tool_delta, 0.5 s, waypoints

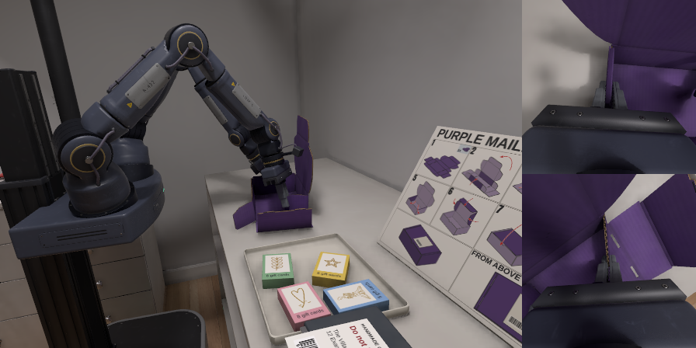R 47 349 884, 21 97 -13, -44 -3 -90, 2. L 37 346 1073, 54 84 2, 4 0 -100, 12. Base. Camera 387, -2 28 96, 100 8 0

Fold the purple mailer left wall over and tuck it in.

R500499500501500500498 L499497505501507500492 B500500500
